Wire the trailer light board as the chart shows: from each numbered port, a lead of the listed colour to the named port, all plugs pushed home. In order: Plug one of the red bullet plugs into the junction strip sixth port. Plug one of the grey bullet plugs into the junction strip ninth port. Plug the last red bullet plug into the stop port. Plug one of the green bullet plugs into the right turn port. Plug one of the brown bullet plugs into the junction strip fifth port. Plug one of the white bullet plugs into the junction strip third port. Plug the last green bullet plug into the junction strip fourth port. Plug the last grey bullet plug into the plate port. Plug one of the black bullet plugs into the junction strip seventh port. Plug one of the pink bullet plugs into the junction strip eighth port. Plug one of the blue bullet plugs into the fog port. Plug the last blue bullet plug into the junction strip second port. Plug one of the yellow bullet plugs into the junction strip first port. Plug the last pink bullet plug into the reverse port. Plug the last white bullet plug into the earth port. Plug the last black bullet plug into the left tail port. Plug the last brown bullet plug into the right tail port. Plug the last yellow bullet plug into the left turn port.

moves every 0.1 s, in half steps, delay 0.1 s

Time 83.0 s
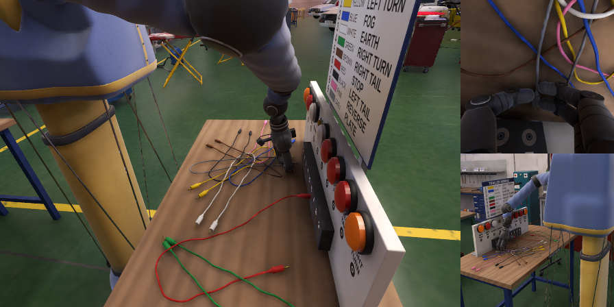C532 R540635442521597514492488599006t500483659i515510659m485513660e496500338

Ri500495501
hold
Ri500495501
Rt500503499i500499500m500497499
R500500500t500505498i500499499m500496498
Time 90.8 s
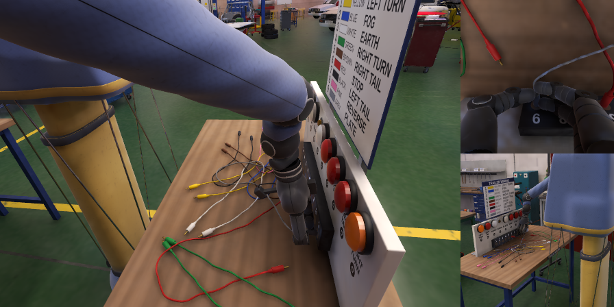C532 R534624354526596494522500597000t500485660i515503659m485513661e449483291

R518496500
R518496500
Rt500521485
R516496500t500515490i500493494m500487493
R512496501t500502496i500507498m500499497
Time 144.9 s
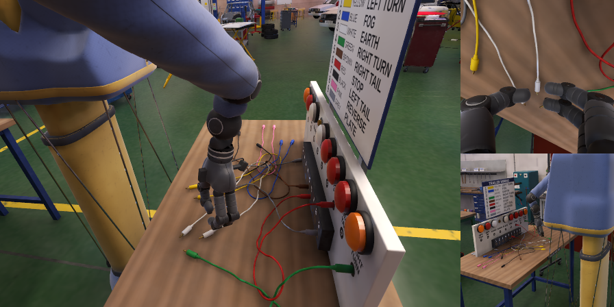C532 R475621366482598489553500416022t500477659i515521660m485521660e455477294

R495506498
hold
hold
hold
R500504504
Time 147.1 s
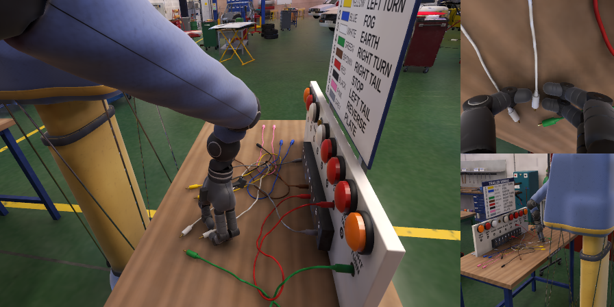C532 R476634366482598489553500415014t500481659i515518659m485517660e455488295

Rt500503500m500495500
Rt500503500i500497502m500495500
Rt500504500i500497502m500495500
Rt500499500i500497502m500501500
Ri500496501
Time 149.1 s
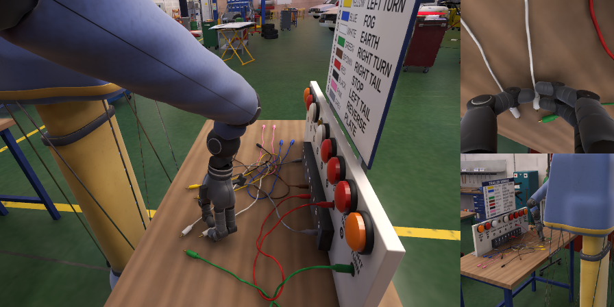C532 R476632366482598489553500415002t500485659i515505659m485514660e455487295

R499466503
R498472501
R498482501
R497490504
hold
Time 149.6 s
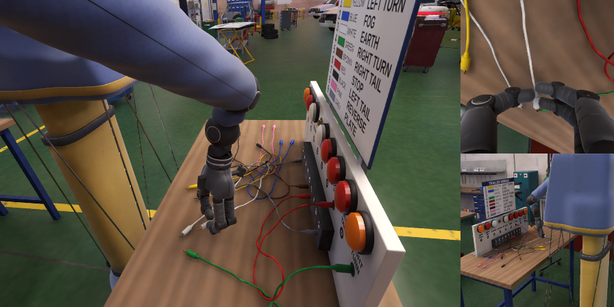C532 R476625366482598489553500415002t500485659i515505659m485514661e453483293

hold
hold
R502482508
R508468516500504500500
R523460535500526500500
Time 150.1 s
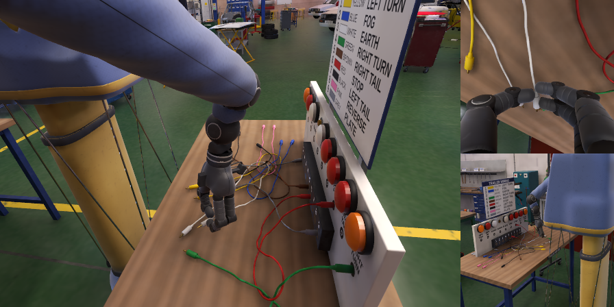C532 R476623367482598489553500415002t500485659i515505659m485514661e454482294

R535464554500550500500e527490517
R535474554500564500500t500505497m500496498e521496514
R531484545500572500500i500497499m500495498e505506504
R525490539500574500500t500506497e489510492
R524492537502574499500t500507496i500496498m500494497e487512493
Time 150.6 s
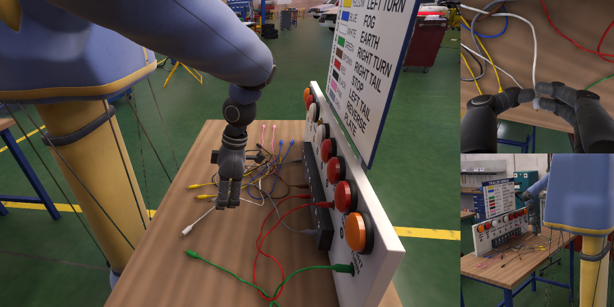C532 R484616378479598498504499400002t500485659i515505659m485514661e458480297

R524496537502574499500t500508496i500496498m500493497e484516491
R527496538502576499500t500509495i500495497e480516488
R526496536500576500500m500492496e484514491
R526496536499574498500
R527498538499574498500
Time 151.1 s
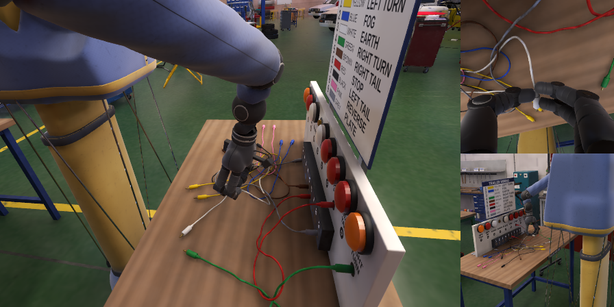C532 R492616388483598512439499421001t500485659i515505659m485514661e456484296

R527498538499574498500
R526500536502574499500
R526500536501574497500e492516498
R526500536499576498500
R529500537499576498500
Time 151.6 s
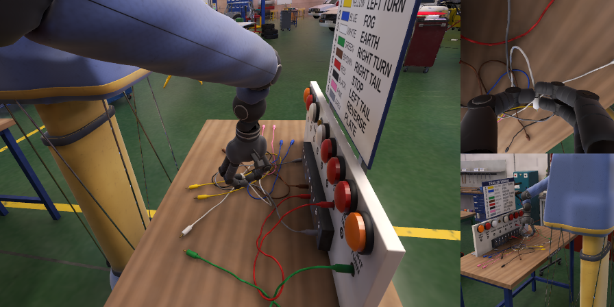C532 R500616397495598519403500477001t500485659i515505659m485513660e455489295

R529502537500576500500
R528502535500574500500
R528502535500574500500e520518516
R529504537499574498500e527518522
R532504535499574498500e532518526
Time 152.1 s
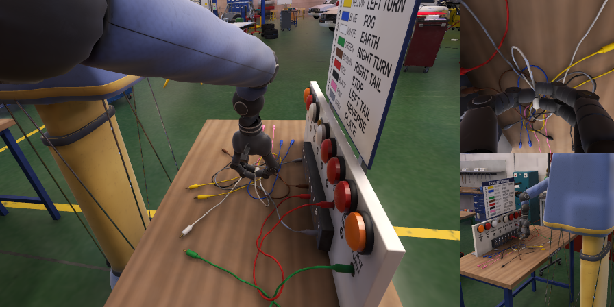C532 R508617406508598517410499544001t500485659i515505659m485513660e459494299

R531504533500574500500
R530506531500576500500
R533506532500576500500
R535506531498574501500e550520548
R538508529498574501500e553518553
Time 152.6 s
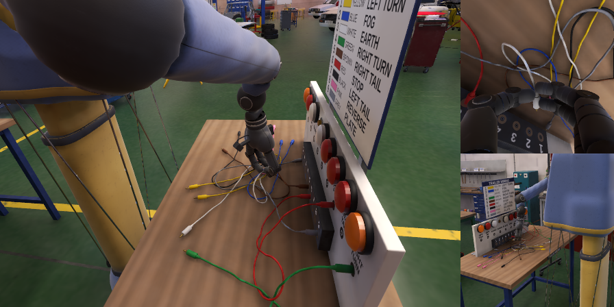C532 R518619414516598508459499591001t500485659i515505659m485513660e470500309

R546510530498574501500e556516558
R554512528500568500500e550520560
R554512521499546498500e538514546
R545514512499524498500
R530508505t500507496i500496498m500493497
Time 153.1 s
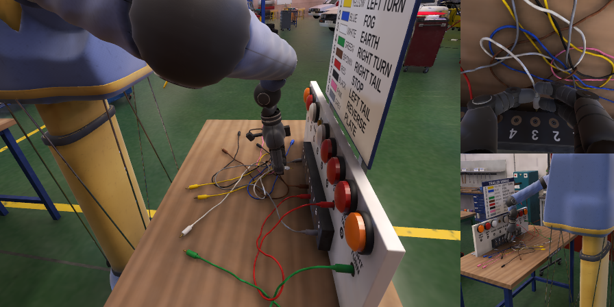C532 R532624420517598498514500599001t500485659i515505659m485513660e485505325

R514502501t500505497i500498499m500495498
R505498502
hold
R499498503
hold
hold
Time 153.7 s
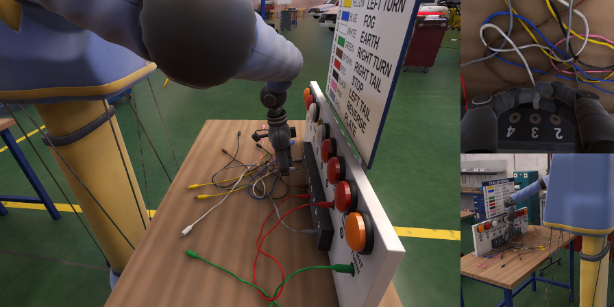C532 R534624420518598498515500599001t500485659i515505660m485513661e486505326

hold
R504496503498502501500
R510496502
R514494501
R513494500
R511496499
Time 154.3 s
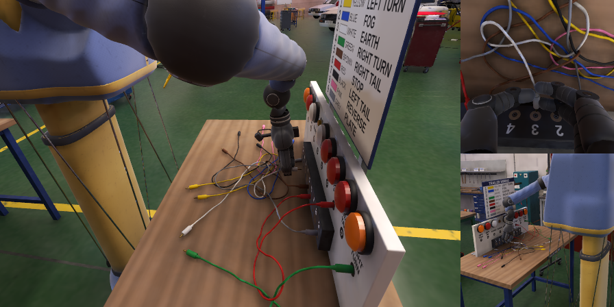C532 R537624420517598497516500599001t500485659i515505660m485513661e487505327

R509498500
R509500500
R510500502
R507500501
R505498502
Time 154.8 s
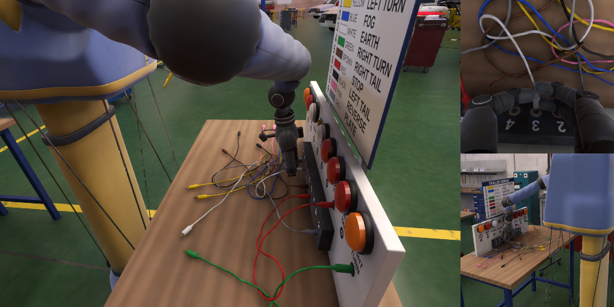C532 R540624419517598497515500599001t500485659i515505660m485513660e487505327

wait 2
Rt500506496i500496498m500495498
Rt500507496m500494498
Rt500509494i500494496m500492496
R504496503t500515490i500489493m500487493
R505496502t500521486i500485490m500483490
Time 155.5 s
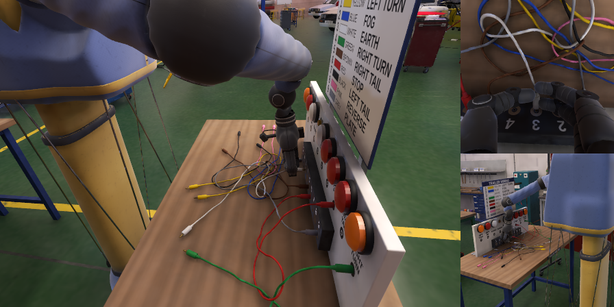C532 R540625419517598497515500599001t500485659i515505660m485513660e487505327

Rm500482490
R505496502
Rt500521485i500486491
R507498501
R511498499
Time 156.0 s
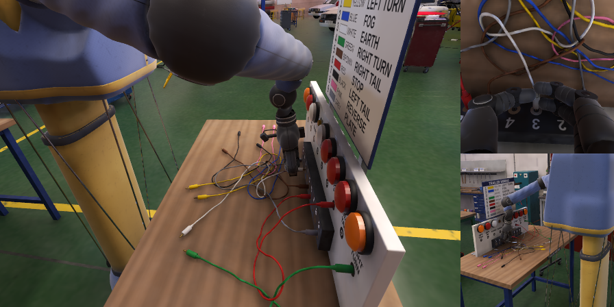C532 R541624419517598497515500599000t500486660i515503659m485513660e487505328

R513496500
R513496500
R518496500
R520498499
R520498499
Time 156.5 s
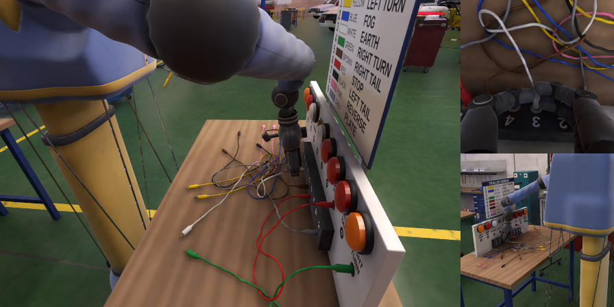C532 R542624419517598497515500599000t500486660i515503659m485513660e488505328

R515498499
hold
R512496501t500514490i500493494m500487493
R509496500t500501497i500507499m500499498
R507496501t500492500i500516500m500507499
R504496500t500490501i500517501m500508500
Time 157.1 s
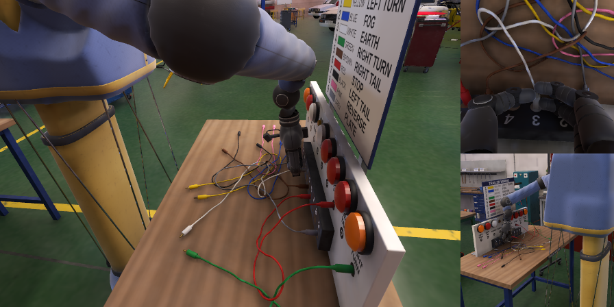C532 R543624419517598497515500599001t500486659i515505659m485514660e488505328

R499496503501500502500t500491501i500514501m500508501
R491496505t500497500i500506501m500503501
R487490505t500500499i500501500
R480486504i500499500e497492495
R480482504e496492493
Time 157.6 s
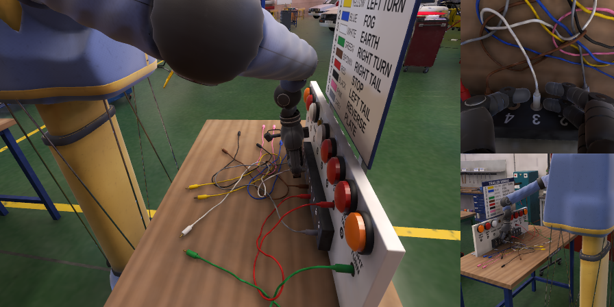C532 R543624419517599497515500599022t500477659i515522660m485521660e488505328

R481482503e496492493
R486486503
R490488503
hold
hold
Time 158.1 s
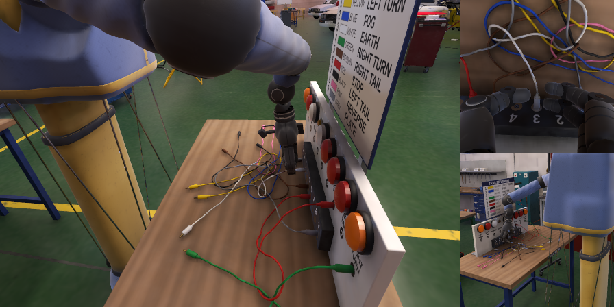C532 R539621419517599497516500599022t500477659i515521660m485521660e487503326

hold
R500502504498498492500t500501500i500499500m500499500
R503508505498498483500t500500499i500499500
R503514505t500502499i500498499m500498499
R504514503499500494500t500499500i500500501m500499500
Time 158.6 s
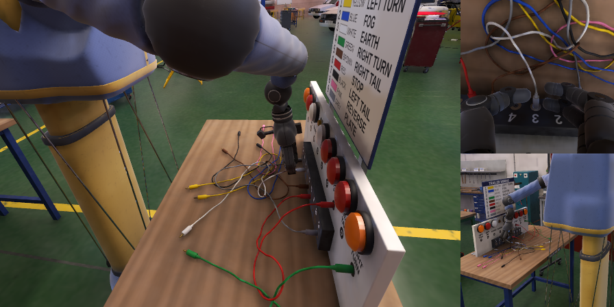C532 R539621420522597497515500599021t500478658i515521660m485521660e486504326

R504512503t500502500i500499500m500498500
Rt500500501m500500501
R497500504
Rt500503500i500496500m500496500
Rt500505500i500495500m500495500
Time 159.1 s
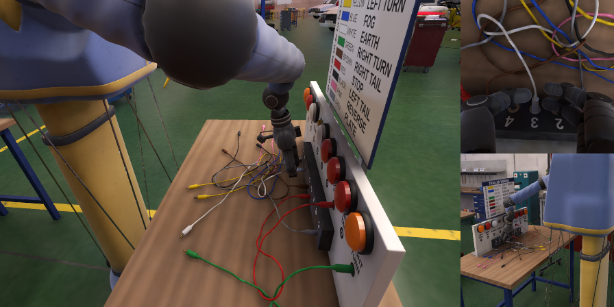C532 R541624420525597496515500599019t500478659i515520660m485519660e486506326

Ri500495500m500494500
Rt500504500i500495500m500495500
Rt500503500i500495500m500495500
Rt500503500i500495500m500495500
Rt500504500i500495500m500495500
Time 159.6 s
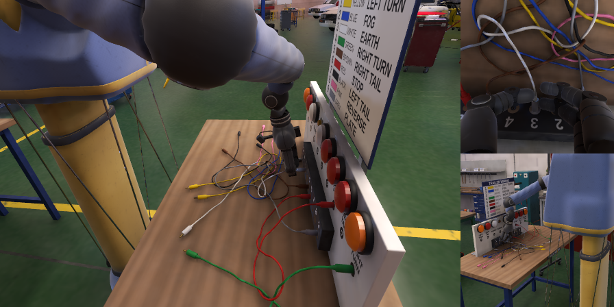C532 R540624420525597496515500599005t500484659i515513660m485512660e486506326

Rt500504500i500495500m500499500
Rt500499500i500495500
Rt500499499i500495500
Rt500502498i500500499m500497498
Rt500505498i500499499m500495498
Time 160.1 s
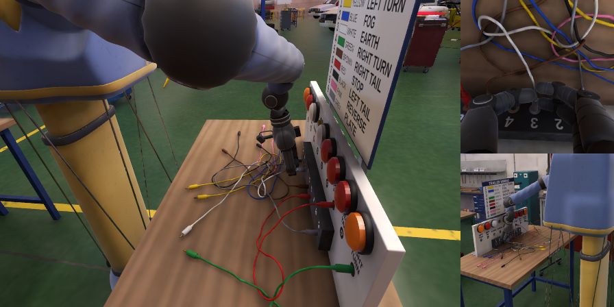C532 R540624420525597496515500599000t500486659i515506660m485511661e486506326

Rt500507497i500498498m500494497
Rt500507496i500497498m500493496
Rt500507496
R503498501m500492496
R507496501
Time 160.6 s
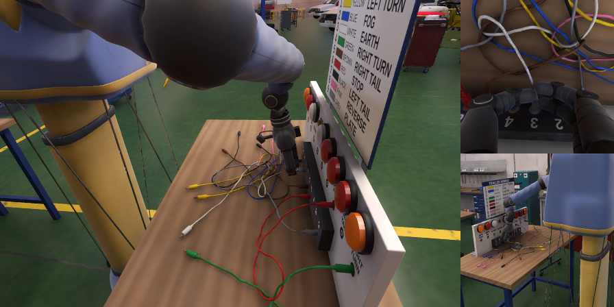C532 R540624420525597496514500599000t500487659i515504659m485511661e486506326

R512496501
R513496500
R515496499
R515494499
R516494500
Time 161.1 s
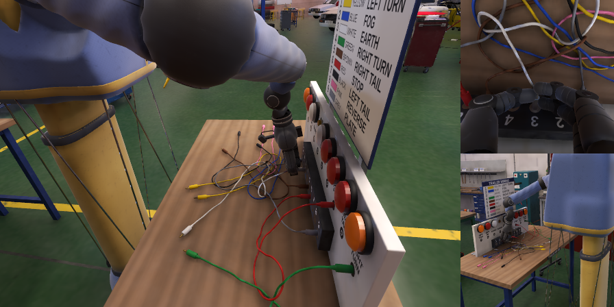C532 R542624419525597496514500599000t500487659i515503657m485512662e486506326

R516494500
R516494500
hold
R510494502t500503497i500504501m500495496
R504494503t500496499i500513502m500503497
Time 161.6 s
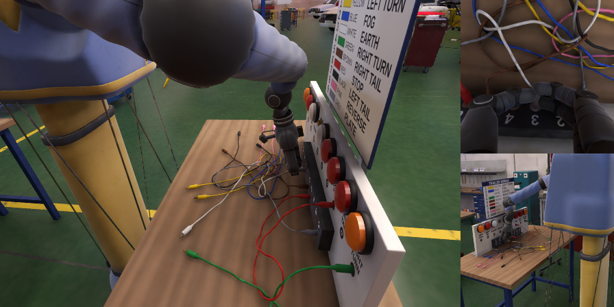C532 R542624419524597496514500599000t500487659i515502657m485512662e486506327

R502496504t500491501i500518503m500508498
R499494503t500490501i500517503m500509499
R496494502t500491501i500509501
R495494503t500495500i500503500
R487492505t500499500
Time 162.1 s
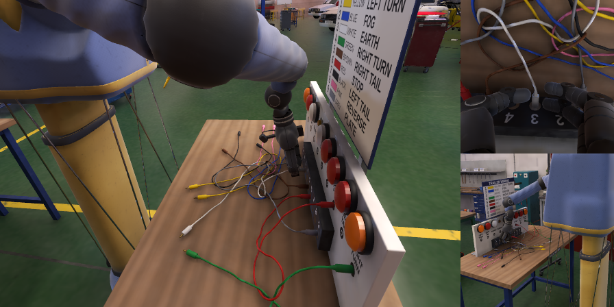C532 R542624420525597496515500599022t500476659i515521660m485521660e486506326

R482486505t500501500
R480482504t500502500e499486494
R480482504e499486494
R485486506
R491490505
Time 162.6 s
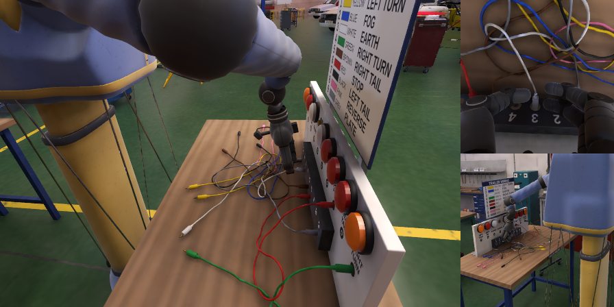C532 R538620420525597496515500599021t500477659i515521660m485521660e486503325

hold
R496494502
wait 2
R499498503
hold
R497498504
R492496502
